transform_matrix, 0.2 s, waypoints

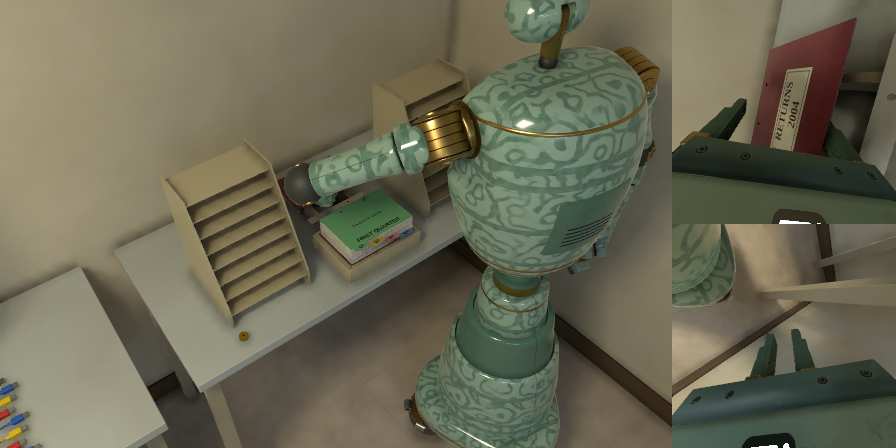R 134 -280 591, 52 1 -85, 85 1 52, 22. L 533 339 873, 81 -23 -54, -57 -12 -81, 100. Base. Camera -818 811 2041, 68 -26 -69, -41 -91 -6
right matrix: -0.015 0.852 0.523 0.134 1.000 0.011 0.012 -0.280 0.004 0.523 -0.852 0.591; gripper: 0.022
left matrix: -0.126 -0.571 0.811 0.533 -0.965 -0.117 -0.233 0.339 0.228 -0.813 -0.536 0.873; gripper: 0.100
base: 0.000 0.000 0.000

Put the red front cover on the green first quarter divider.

right matrix: -0.015 0.852 0.523 0.134 1.000 0.011 0.011 -0.280 0.004 0.523 -0.852 0.591
left matrix: -0.130 -0.556 0.821 0.533 -0.966 -0.115 -0.231 0.339 0.223 -0.823 -0.522 0.885
